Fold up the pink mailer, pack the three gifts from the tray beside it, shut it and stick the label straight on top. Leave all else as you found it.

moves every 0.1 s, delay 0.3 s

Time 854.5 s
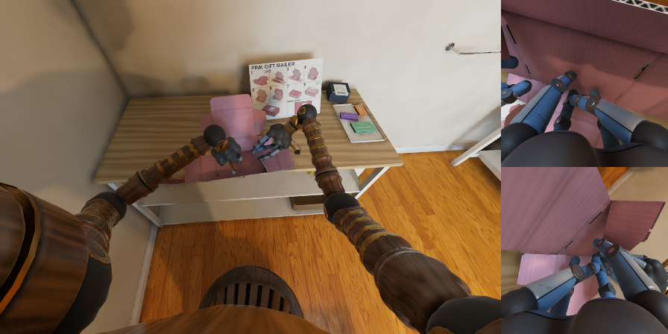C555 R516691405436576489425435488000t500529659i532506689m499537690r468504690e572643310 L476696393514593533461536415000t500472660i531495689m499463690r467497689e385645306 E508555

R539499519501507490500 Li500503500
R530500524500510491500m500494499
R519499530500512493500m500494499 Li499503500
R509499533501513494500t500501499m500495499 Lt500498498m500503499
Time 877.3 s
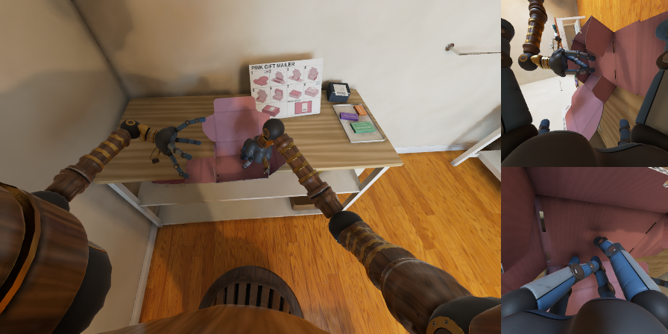C555 R497696391468593518418463544000t500527661i534505689m499535690r467504689e575656294 L438671389593533488466573441195t500637659i638500662m500363662r362500662e358625297 E508555

Rr492493502 L522505505e510504510
Rr491493502 L522503504499499500500e509504508
Ri502498501 L522502503e508504507
L522501502500500500500e507503507
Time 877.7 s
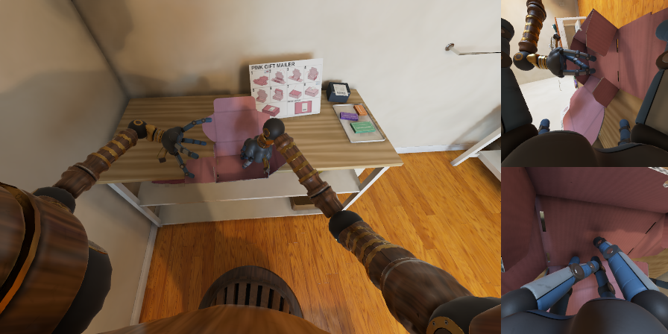C555 R497696391468593518418463544000t500527661i534505690m499535690r468504690e575656294 L446674391593533486466572439195t500637658i638500662m500363662r362500662e361626300 E508555

L523500501e507503507
Ri504498501 L523500501e508503507
L518499497e504504501
L511498488501500500500e498505491
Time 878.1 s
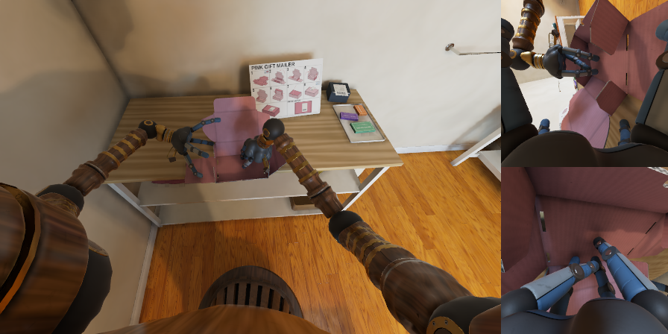C555 R497696391468593518418463544000t500527661i533505690m499535690r468504690e575656294 L455675392594533486466571439195t500637658i638500662m500363662r362500662e365627303 E508555

Ri503498500 L504498481502499500500e492505483
L502497479503500500500e491504481
Ri504498500r490493502 L503497480503500500500e492504483
L504498480502500500500
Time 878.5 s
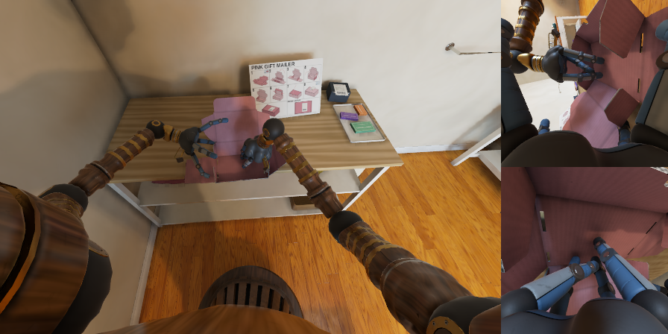C555 R497696391468593518418463544000t500527661i533505690m499535690r469504690e575656294 L463675389594533487466572439195t500637658i638500662m500363662r361500661e364629300 E508555

Rr490493502 L506500484502497500500r501500501
Ri506498500r489493502 L510503492504491499500r502500501
Ri506498500r488493502 L513503498504486498500
Ri507498500r490493502 L513500502501486498500r502501501
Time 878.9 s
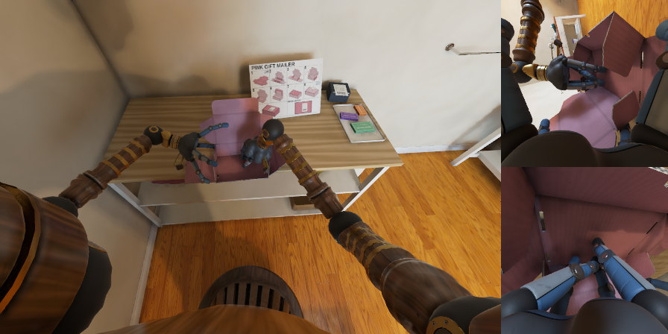C555 R497696391469593519418463544000t500527661i531505690m499535690r468504690e575657294 L464674381594534490467575442195t500637658i638500662m500363662r361500661e361632291 E508555

Ri507498499 L511496505498488498500e500506487
Ri509499500r489493502 L509491507495491498500
Ri511499500r492493501 L507488508493495498500t500498502i493500503m500507503
Ri508498499r493493501 L505488508493498498500i487500507m500512507
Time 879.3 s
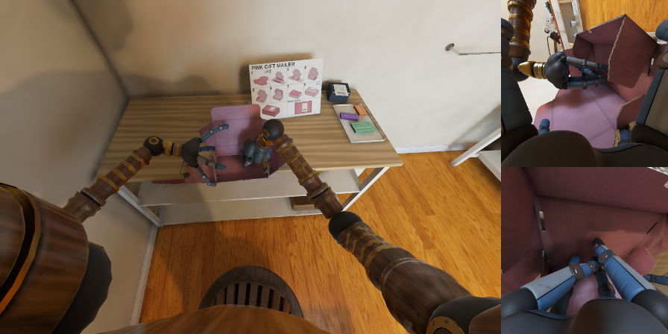C555 R497696392469593519418463544000t500527661i531505690m499535690r468504690e575657294 L469674382594532509480577440195t500637658i638500662m500363662r362500662e360637280 E508555

Ri508498499r491493501 L502491506495499499500i487500507m500513508
Ri506498500r488492502 L500494504497500499500i493500505m500507505
L500497503498500499500t500492505i494500503m500506503r510499507
Ri503499502r487492502 L499498502t500485509i485500507m500516506r521499512
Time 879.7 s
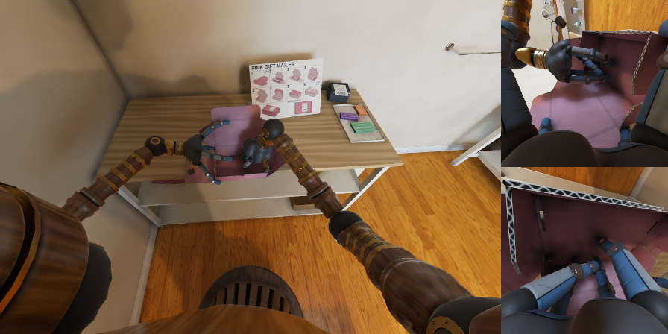C555 R497696392468593519418463544000t500527661i537505688m499535690r470504689e575657294 L470670385594531513486571431195t500639658i629500666m500371667r362501662e359635283 E508555

Ri502499502 L499499502t500481510i475500509m500525508r530500515
Ri501499502 L500499502499500500500m500522507r525500512
Rr490493502 L501498501t500475514i470500509m500528509r535500512
Ri502499502 L501498501t500483511i486500505m499510505r522500508
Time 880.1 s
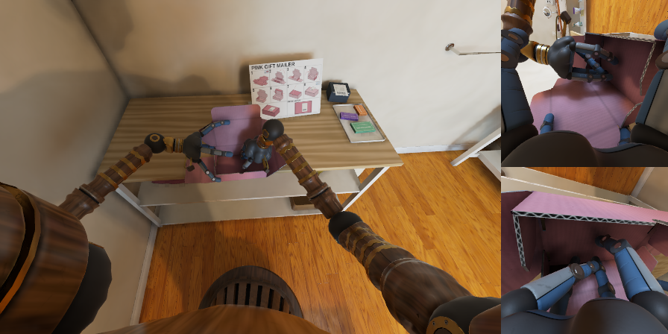C555 R497696392469593520418463544000t500527661i538505687m499535690r469504689e575657294 L470669386594531512486569429195t500633661i621500671m500380672r367500665e359634284 E508555

Ri501499502 L501498502500501499500t500488509i498500503m499497502r513502506
Rr491493502 L502497503500500499500t500492505i512500499m499483497r506507504
Ri498498500r491493502 L501497503t500494503i515500497m499481495r503507502
Ri501498501 L501497502500499499500t500495502i513500496r502506501
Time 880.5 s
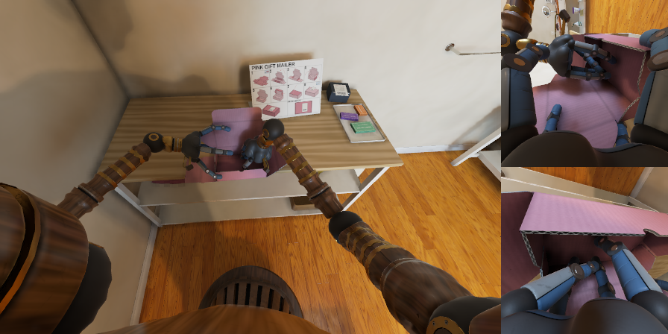C555 R497696391468593519418463544000t500527661i535505689m499535690r466503689e575657294 L469669386594532511486568428192t500621670i590500682m501410682r385498674e359634285 E508555

Ri502498501r492493502 L501498502t500495502i510500496r501504500
Ri502497501 L501500501i508500497r500502500
Rr493492502 L501501501t500495503i506500498m500495498
L501502501r500501501
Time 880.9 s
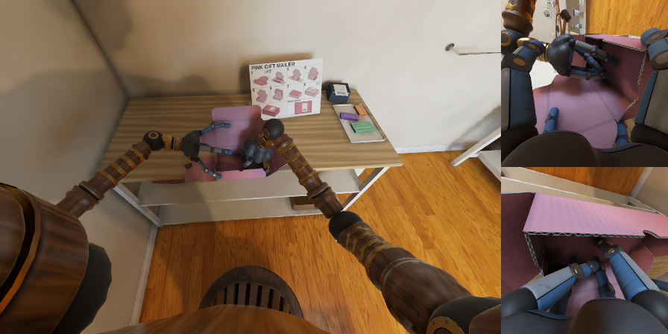C555 R497696391468593519418463544000t500527661i533506690m499535690r466504690e575657294 L468669387595531510486567427195t500624670i606500679m500393679r381499673e360634286 E508555

Ri502496501 L501503501i503500499m500496499e500499502
Rr493492501 Lt500496502m499496499r501502501
Ri504496501 Li502500499m499497499
Ri503496500 Li502500499
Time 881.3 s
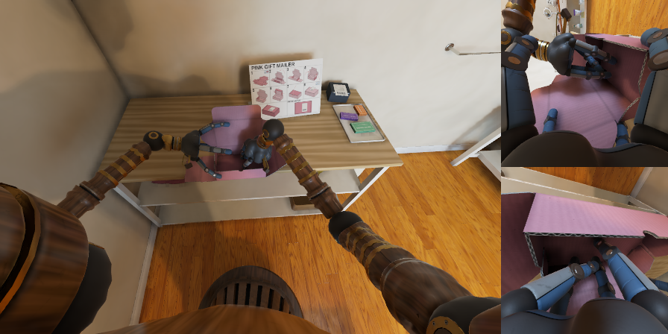C555 R497696392468593519418463544000t500527661i532507690m499535690r467504690e575657294 L468669388594531510486567427195t500624670i613500677m501390677r379498672e359633287 E508555

Ri496495499r492492501 Lm499498499
R500500495498504501500i503495500r492492501 L501501500
R500482492499511502500i506497501r493492501
R502463490500516503500i508501501 Lm499498499
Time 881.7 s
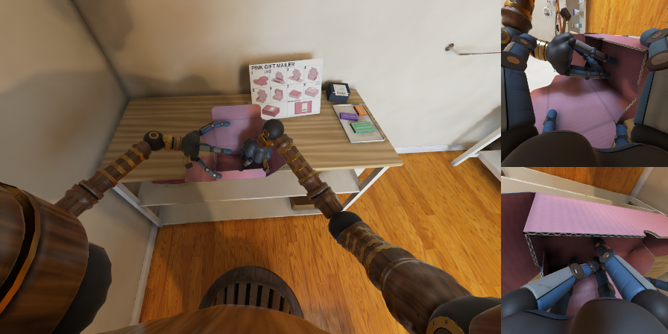C555 R497696392468593520418463544000t500527661i531506690m499535690r467504690e575657294 L468670388594532511486567427195t500623670i615500676m501388677r378497672e359633287 E508555

R502454489501517504500i506503501r504503499
R505458489502513504500i499503499r507507499
R509463491503508505500 Lt500498501r502503501
R515470491504502506500i507501501r504504499
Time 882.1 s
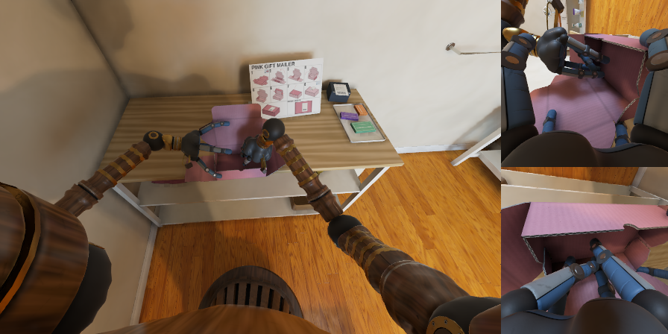C555 R497688389469592524427461555000t500526661i527502689m499535690r460496691e574659290 L468670387594531511486567427195t500623671i615500676m501387677r378497672e359632285 E508555

R521477491504494506500
R525481492504489507500
R527484492505486507500
R528486493505484507500
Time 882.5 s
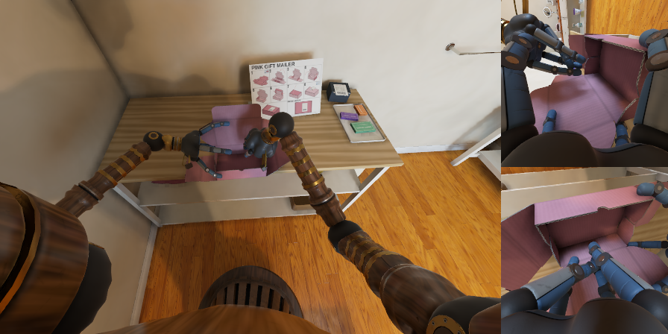C555 R501672385466588533438453562000t500526661i520505687m499535690r467503690e575661286 L468670387594531511486567427195t500622671i615500676m501387677r378497672e359633285 E508555

R529487494505483508500e519500492
R529491497504484508500
R529494500503484509500
R528496504502484510500
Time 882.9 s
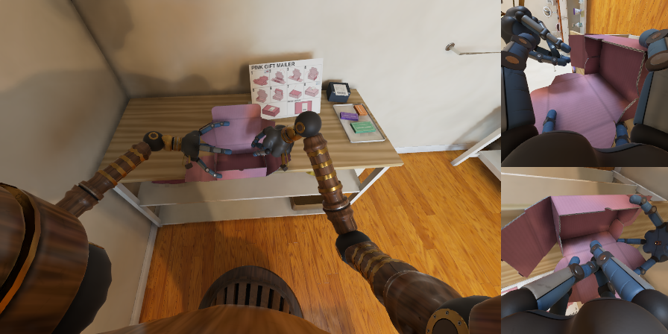C555 R513664382449580530432440542000t500526661i524505688m499535690r468504689e583664279 L468670388594531511486567427195t500622671i615500676m501387676r377497671e359633286 E508555

R528498507502485510500
R528499509502485510500
R528499509502485510500
R528500509501485510500
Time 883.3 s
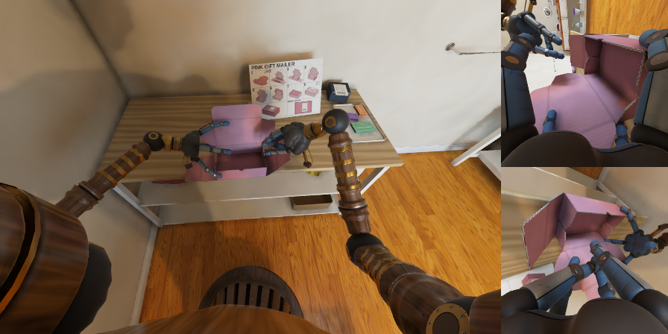C555 R523661382434572521432431525000t500526661i524505688m499535690r468504689e588662278 L468670388594531511486567427195t500622671i615500676m501387676r377497671e359633286 E508555

R528501509501485510500
R529504509502487509500
R530509507502490507500
R531515505501493505500
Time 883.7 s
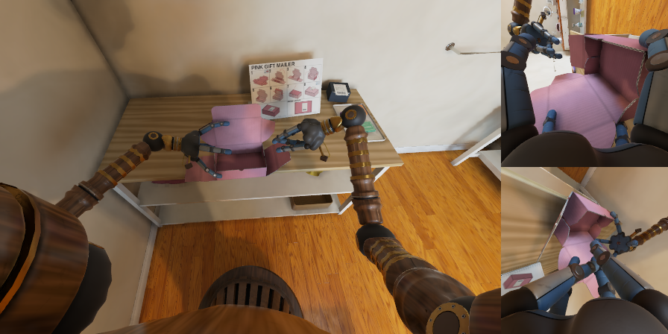C555 R536661386419559504442419506000t500526661i524505688m499535690r468504689e597654287 L468670387594531511486567427195t500622671i615500676m501386676r377497671e359633285 E508555

R533522504500496502500
R532527503500498500500
R529529502
R519528500
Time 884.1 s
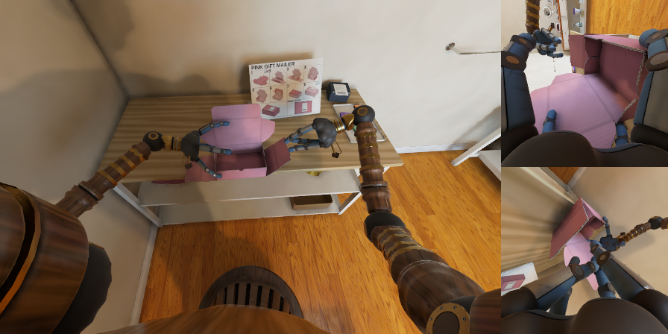C555 R549665389414550493450413496000t500526661i524505688m499535690r468504689e601649292 L468670387594531511486567427195t500622671i615500676m501386676r377497671e359633285 E508555

R507525499
R493520499
R482515498e494504499
R477508496e493505498
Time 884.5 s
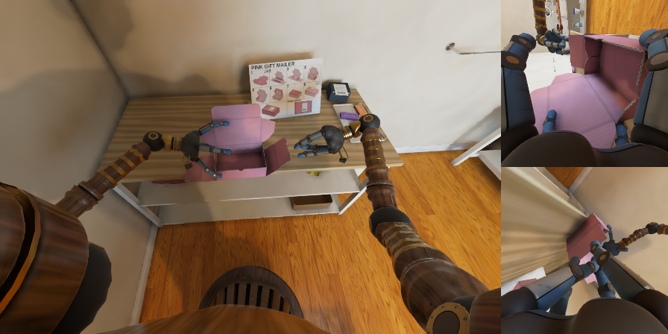C555 R559678390413549492451413496000t500526661i524505688m499535690r468504689e602648292 L468670387594531511486567427195t500622671i615500676m501386676r377497671e358633285 E508555

R476499496e492505498
R478490497
R480483497
R480479497
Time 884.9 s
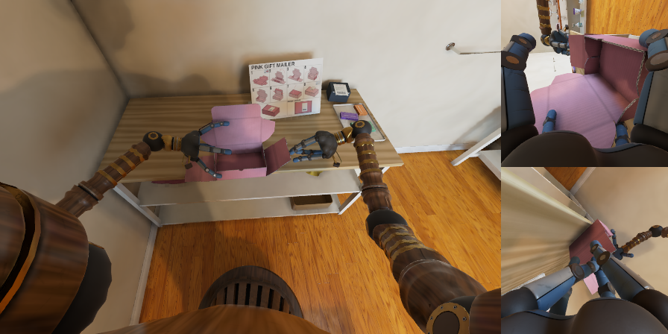C555 R552684389414550492450413496000t500526661i524505688m499535690r468504689e600650291 L468670387594531511486567427195t500622671i615500676m501386676r377497671e359633285 E508555

R480478497m500497500
R478480497500500500500
R476483497m500496499
R474486496500500499500t500501499m500495499
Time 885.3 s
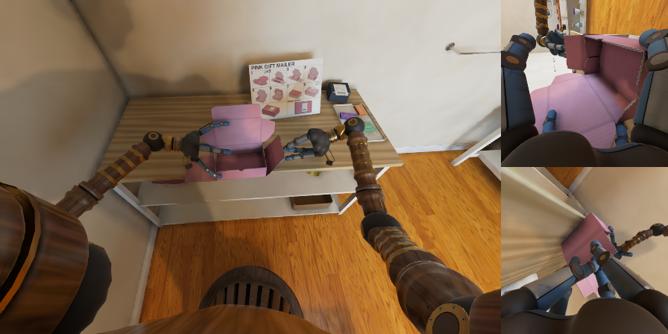C555 R542676388414551492449414496000t500526661i524505688m499535690r468504689e597652290 L468670387594531511486567427195t500622671i615500676m501386676r377497671e359633285 E508555

R473489496m500494499
R473491496501500498500t500504496
R474494496501500498500m500496499
R475497496500500497500m500498499
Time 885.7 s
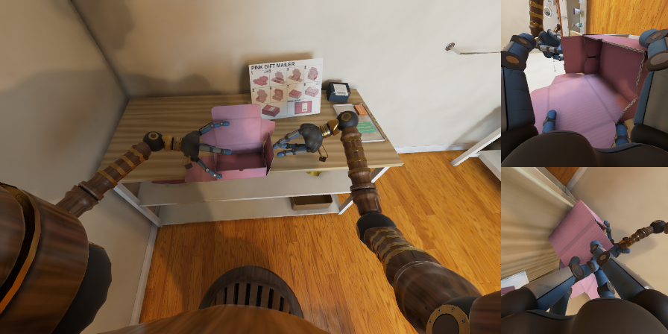C555 R531669387415552492448415496000t500526662i524505688m499534690r468504689e593653290 L468670387594531511486567427195t500622671i615500676m501386676r377497671e359633285 E508555

R475500496500500496500m500499499r502500500e496498506
R477503497500500495500t500504496m500498499r502500500e496497507
R479506497499500494500
R479508497499499492500t500504496m500499499r500502500
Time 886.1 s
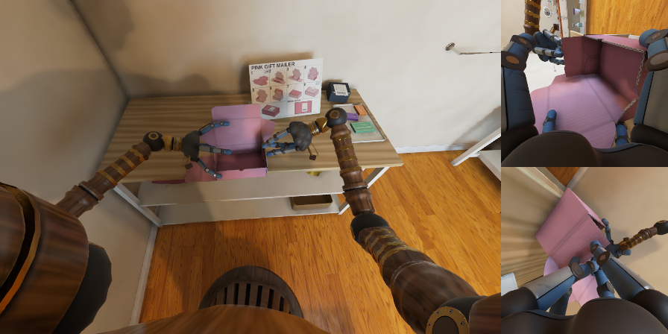C555 R519668386418556492444417496000t500526661i524505688m499535690r467503689e590654291 L468670387594531511486567427195t500622671i615500676m501386676r377497671e359633285 E508555

R480511497500499490500
R482515497502500489500m500501500r499502500
R484517497503500487500m500498500
R490513497503500490500t500501500m500497500r498500501
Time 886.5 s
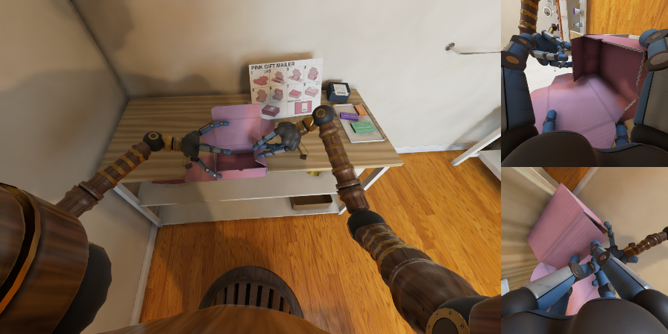C555 R510671386424565492435424496000t500528660i524505688m499535690r470503689e588653294 L468670387594531511486567427195t500622671i615500676m501386676r377497671e359633285 E508555

R496506498502500495500r497500501
R500502499r497499501
Rt500500499m500498500r496498501
Rt500499500
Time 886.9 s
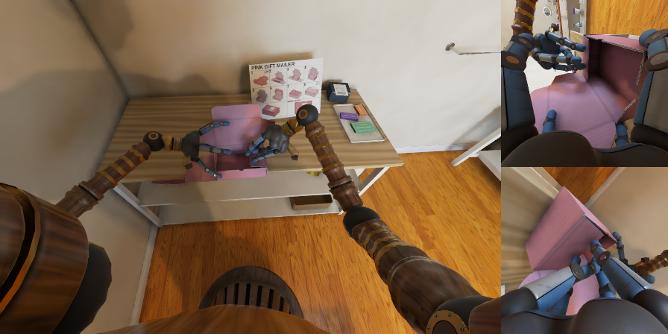C555 R505677385435576494425435494000t500529659i524505688m499536690r470505689e586653295 L468670387594531511486567427195t500622671i615500676m501386676r377497671e359633285 E508555

Rt500500499m500499500 Lt500499501r501502501
Rt500501500m500497499r495497501 Lt500501500m499500500r500500501
Rt500502499m500497499 Lt500501499i501500499m500499499r499500499
Rr495496501 Lt500502499i502500499m500498499r499501499
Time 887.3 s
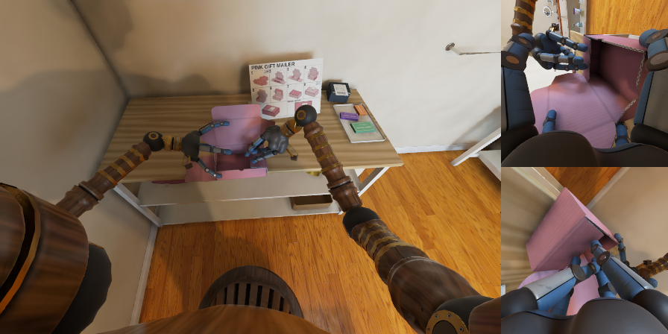C555 R505678385436576495424436493000t500528660i524505688m499537690r469505690e586653295 L468670387594531511486567427195t500622671i615500676m501386676r377497671e359633285 E508555

Rm500498500 Lt500502498i503500498m500497498r499501498
Lt500503498i504500498m500496498r498502498
Rm500498500r497496500 Lt500508493i511500492m500487491r493503494
Rm500497499 Lt500515487i517500489m499481488r485504490
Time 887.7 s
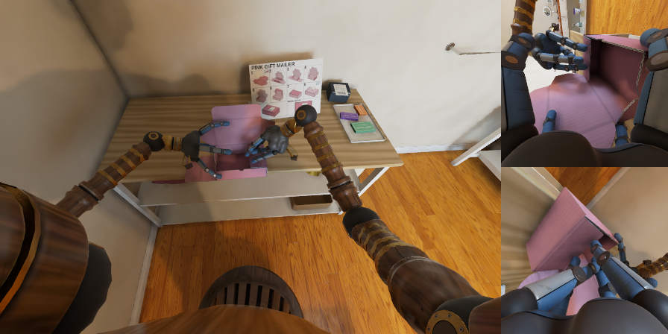C555 R505678385436576494424435493000t500529660i524505688m499536690r467505690e586653295 L468670387594531511487567427195t500624670i616500675m501386676r375496670e359633285 E508555

Rt500500499m500496499r498496500 Lt500511490i518500489m499481488r484504489
Rm500497499r499496500 Lt500505495m499487492r491502494
Rt500501499m500498500 Lt500499500m500491495r497501498
Rm500498500r500496500 Lm500494496r499500499
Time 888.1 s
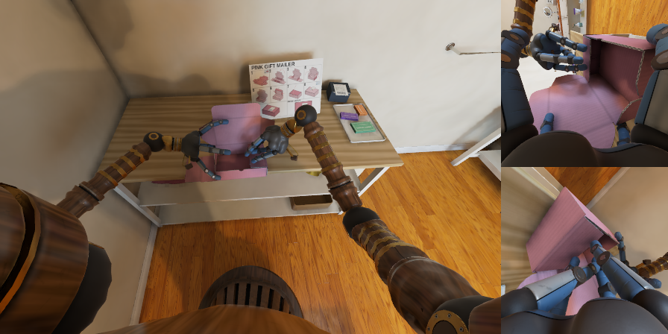C555 R505678385436576494424435493000t500529660i524505688m499537691r467504690e586653295 L468670387595531511487567427195t500633663i626500669m501375669r368498665e359633285 E508555

Rt500501499 Lm500495497
Rt500502499m500496499r501496500
Rm500495499 L494499498
L482499497m499498498
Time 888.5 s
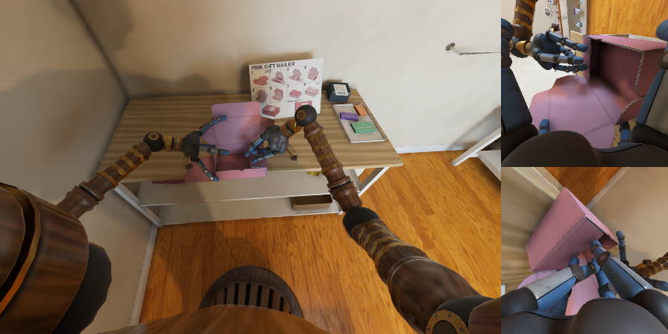C555 R505678385436576494424435493000t500528660i524505688m499538691r466504689e586653295 L468670387595531511487567427195t500637658i638500662m500362662r363500662e359633285 E508555

Rr501496500 L472499496500500501500m499499499
Rt500501499m500497499r502495500 L467498495501501503500e488489494
L466497493502502507500
L465496491503503510500
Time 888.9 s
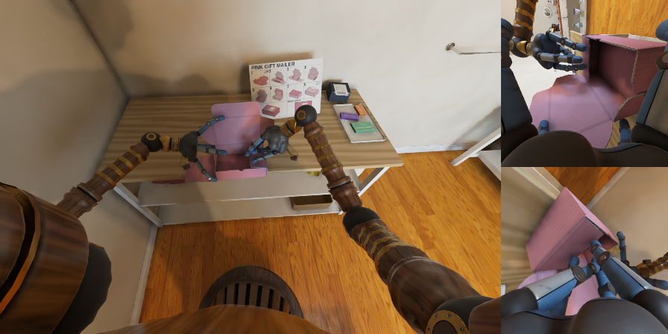C555 R504678385436576494424435493000t500529660i524505688m499537690r467504689e585653295 L463670387594531511487567427195t500637659i638500662m500361661r363500662e357633282 E508555

Rm500499500 L463494491504503512500m500501500e480472496
Rr502497500 L461493490504504515500e478466497
L470495491503504513500e483472499
L487497495502502506500e493487501
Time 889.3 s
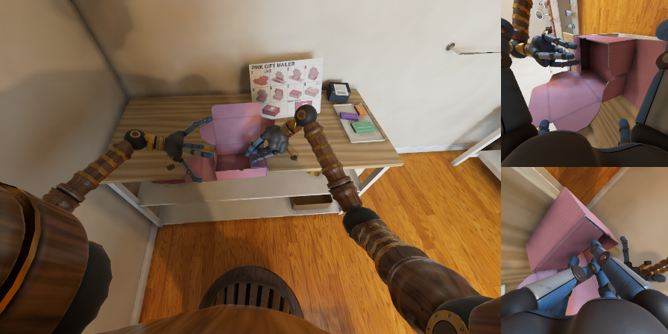C555 R505677385436576495424435493000t500529660i524505688m499536690r467503690e586653295 L449669384591539510479568430195t500637659i638500662m500361661r363500662e352627279 E508555

Lm500498499
Rr501498500
Rr500498500
Rt500501499m500497500r499498500
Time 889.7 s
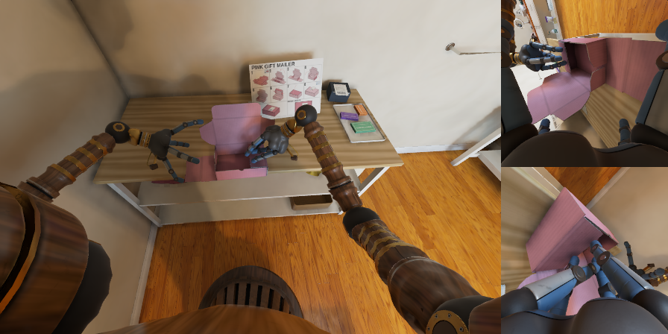C555 R505678385436576495424435493000t500529660i524505688m499538691r468502690e586653295 L436668381584553509465567435195t500637659i638500662m500364662r363500662e344616277 E508555

Rr498498500
Rm500496499r499499500 L501498498
Rm500494499r500499500
Rm500495499
Rm500495499r501499500
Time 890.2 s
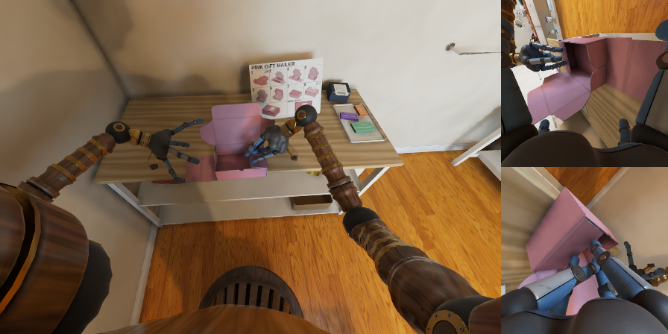C555 R505678385436576495424435493000t500528660i524505688m499539691r468503690e586653295 L436668381584553509465567435195t500637659i638500662m500361661r363500662e344616277 E508555

Rm500496499
Rt500501499m500496498 Lt500499501i499500500m500501501r499500500
Lt500478516i487499510m500513510r511499509
Rm500498499r501500500 Lt500440530i453497525m500547525r546498525
Rm500497500 Lt500403527i423496528m500577528r577497528
Rr499500500 Lt500382501i416496519m499586519r585497519
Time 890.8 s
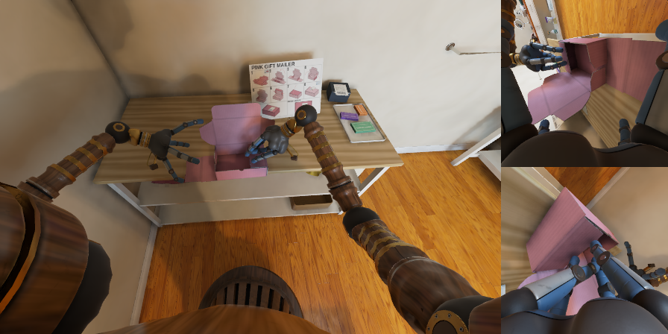C555 R505678385436576495424436493000t500528660i524505688m499536690r468503690e586653295 L436668381584553509465567435195t500636659i637500662m500362662r363500662e344616277 E508555

Rr500500499 Lt500391472i432497505m499569505r568498505
Rm500499499 Lt500431469i461498499m500540499
Rm500498499r500499500 Lt500472483r518500498
Rm500499499r500499500 Lt500490492
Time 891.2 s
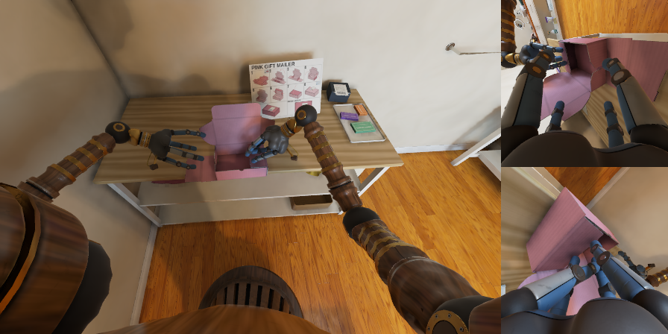C555 R505678385436576495424436493000t500529660i524505688m499536690r468503690e586653295 L436668381584553509465567435092t500540690i571496691m500428691r429497691e344616277 E508555

Rm500497499r501499500 L500499499500500501500t500496496
Rr500499500 L499503500499500508500
Rm500497500 L499507500499500515500m500503499
Rm500497500 L499509501499501518500t500498498
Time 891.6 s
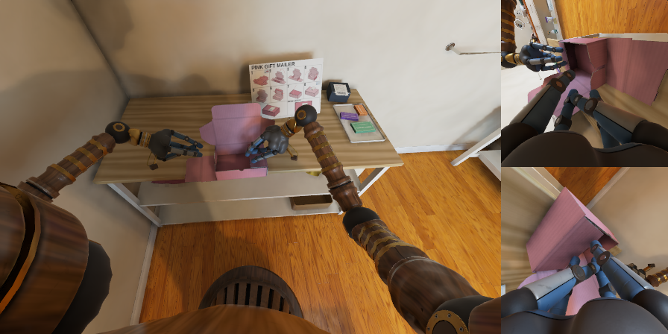C555 R505678385436576495424436493000t500529660i524505688m499536690r468504689e586653295 L436668381584553509465567435000t500474662i533495690m499465690r467497690e344616277 E508555

Rt500501499 L498509501499501519500t500499499e494461527
Rr499498500 L498508500499501519500e496458529
Rm500498500 L498508500499501519500t500495496
L498509500499501519500t500495496
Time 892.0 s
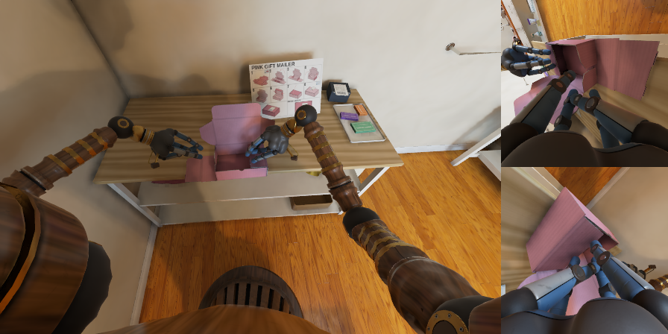C555 R505678385436576495424436493000t500529660i524505688m499536690r468504689e586653295 L435672382574567507453558434000t500474662i532494690m499465690r468497690e342606282 E508555

Rt500501499m500498500r501498500 L499509501499500519500t500497498
Rm500497499r502498500 L499509501499500519500
L499510500499501519500t500499499
Rr500498500 L499510500499501519500t500498498e518473536
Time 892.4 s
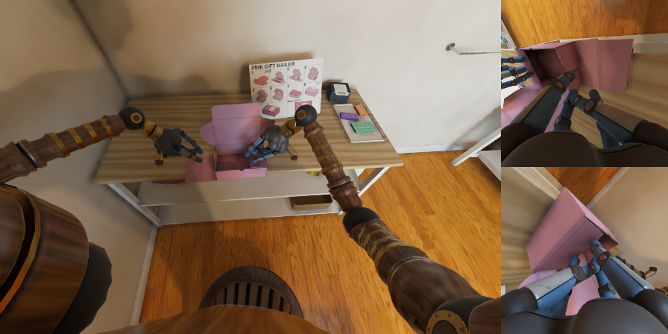C555 R505678385436576494424436493000t500528660i524505688m499537690r468504689e586653295 L433677382549587505436539434000t500473661i532494690m499465690r468497690e342586298 E508555

Rm500499500r500498501 L498511500499501519500t500497497e522475538
Rm500498500 L499513500499501517500t500496497e523486534
Rm500498500 L500515500499501514500e521495528
Rm500498500r498498500 L500518500500500510500e518501522
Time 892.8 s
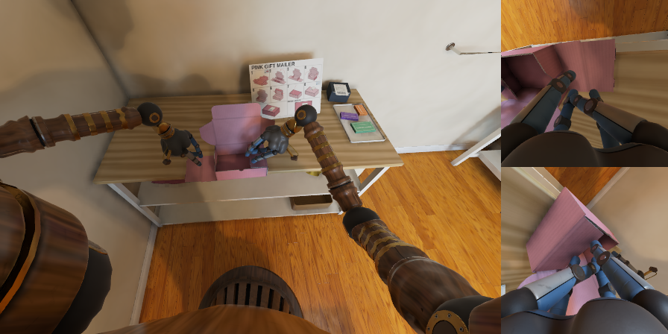C555 R505678385436576495424436493000t500529660i524505688m499536690r469504689e586653295 L431683383523597503427519434000t500474662i532494690m499465690r468497690e349574312 E508555

Rm500497499r498497500 L500521499500500506500
L500519499500500503500t500498498m500502500
L501518498t500498497
Rr494498501 L501515499m500503499
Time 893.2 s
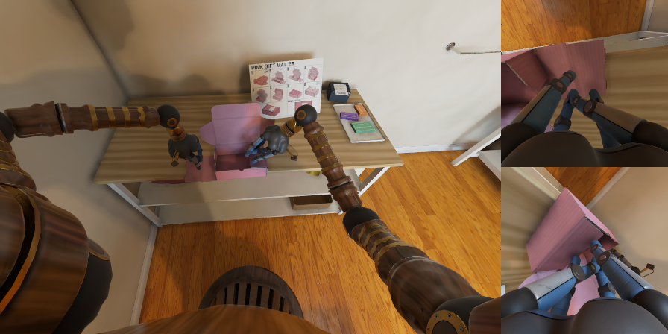C555 R504677385436576494424436493000t500528660i524505688m499538691r470504690e585653295 L430690383504600502425505434000t500473661i532494690m499465690r468497690e356574321 E508555

Rm500494499 L500516498t500498498
Rr492499501 L500517498t500495495
Rm500498500r491499501 Li500499500r500498500
Rr491499501 Lt500496496
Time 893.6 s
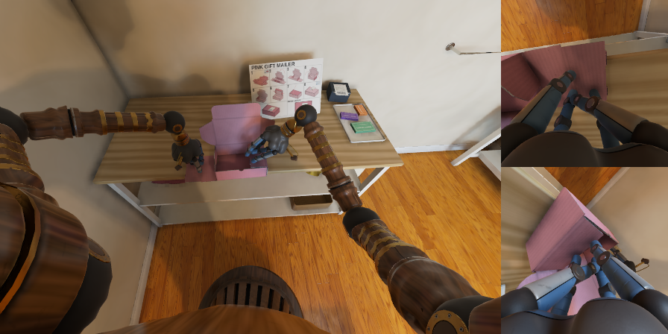C555 R504677385436576495424435493000t500529660i524505688m499536690r474503689e585653296 L430695384503600502424504435000t500473661i532495690m499465690r468498690e357577323 E508555

Rt500501499r490499501 Lm500502500
R499500500501500499500r489499501 L500517498m500501500
R498503500506500497500r488499500 Li499499499r499497500
R498506501512500494500r486499501
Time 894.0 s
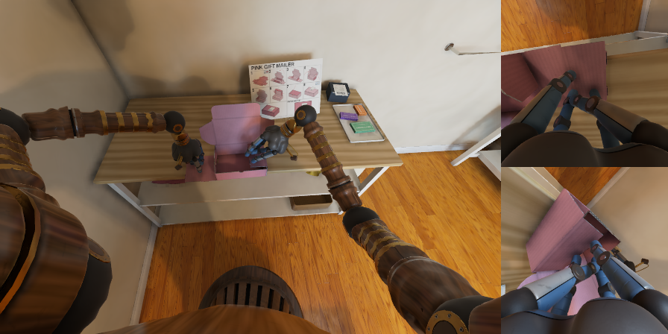C555 R504678386436576495424435493000t500528660i524505688m499537690r474503689e585653296 L429695385503600502424504435000t500472660i532495690m499465690r469498689e357577324 E508555

R497506501514501491500r485499500
R497506500514502489500i508499501r497501500 Lt500497497i498498499
R498506500512502488500i509498501r503501501 Li497498499m500502500r498496501
R498506500509503486500i510497501r508501500 Li496498499
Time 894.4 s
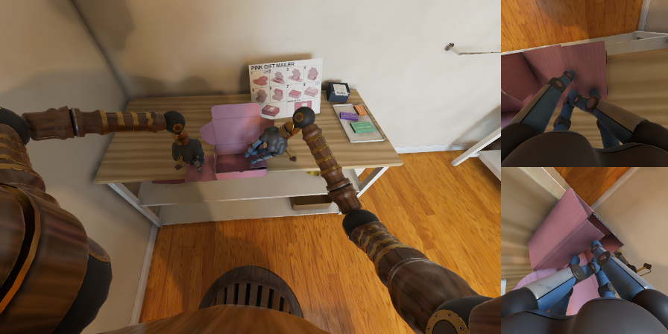C555 R504679386441580504420442486000t500528660i525507688m499537690r464502689e585656292 L429695385503600502424503435000t500472660i533496689m499464690r469498689e357577324 E508555

R498506501507504485500i511496501
R498506502506504484500r505500499 Lm500504499r499495500
R499507502504504483500i509496500 Lm500505499r501495499
R500507503502505483500i507496500 Li496497499
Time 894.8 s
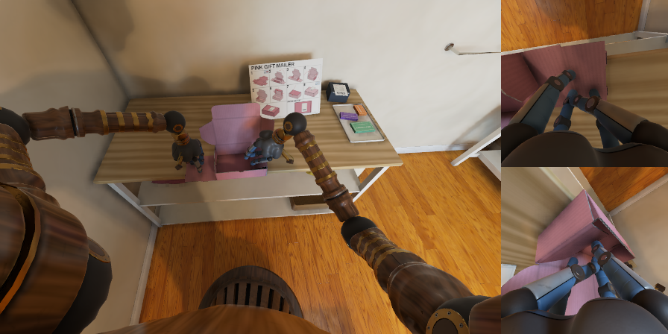C555 R504682387458589519410461481000t500528660i526508689m499537690r465503690e583657291 L429695385502600502425503435000t500472660i533495689m499463691r469498690e357577324 E508555

R500507504499505483500i505496500 Lm500503499r498495500
R500507505497504483500i502496500e490480528 Li495497500m500504499r497495500
R501508507496503483500i502497500e488477530 Lm500503499
R502509507494503484500 Li496498500m500501500r497495500
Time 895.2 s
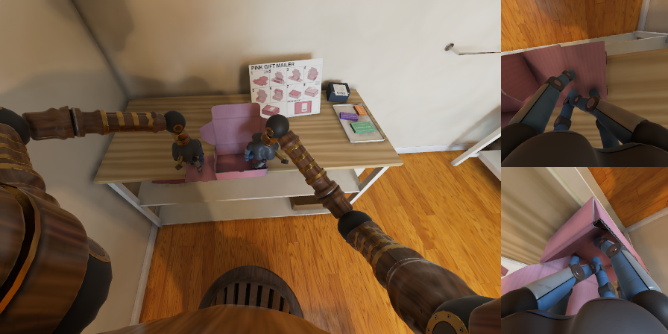C555 R504685388482595525402485486000t500528660i535506689m499537690r468503690e580653298 L429695385502600502425503434000t500472660i534495689m499463690r469497689e357577324 E508555

R504509507493503485500i500497501 Li498498499
R506508506493502485500i499497501 Lr498495500
R507506505494502486500i498498501 Li497498499r498495500
R508503504496501488500i497498500 Li501499500m499503499r498494500
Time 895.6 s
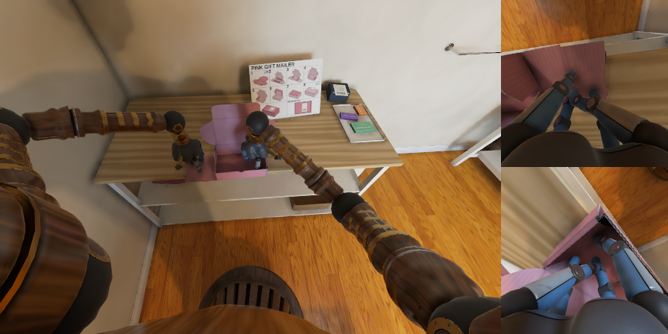C555 R506689391507598517401509492000t500528660i537505688m499537690r468503690e573643310 L429695385503600502425503434000t500472659i532495690m499463690r469497689e357577324 E508555

R509500503498500491500i497497500 Lt500498497i506501501m498503499r499493501
R510498502499500494500i497496500 Lm497503499r498493501
R510497501i497495500 Lt500499498i507502502r498493501
R510497501i496494500r499495501 Lt500499500i508503502m496504499r493492502
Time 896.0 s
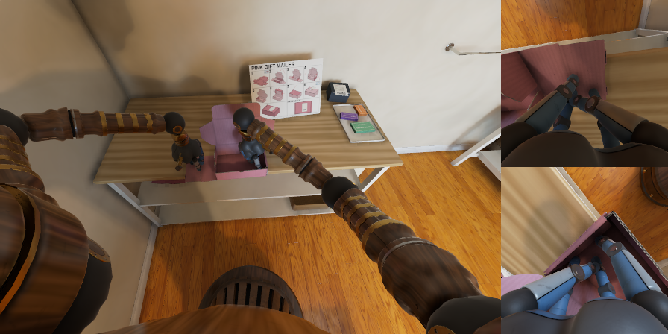C555 R509691392525596509404526493000t500528660i537506690m499537690r468505689e568638316 L429696385503600505425505435000t500472659i524493688m501464690r471498688e357577323 E508555

R510497501i496492500 Lt500499500i509503502m497506499r492492502
R510497501i495490500r500493501 Lt500499500i510504501m498507499r491492502
R508498501i495490500r501492500 Lt500500499i511505501m498503500r485496503
R504499500i496490500r503491499 Lt500501500i512505501m498506499r489498502
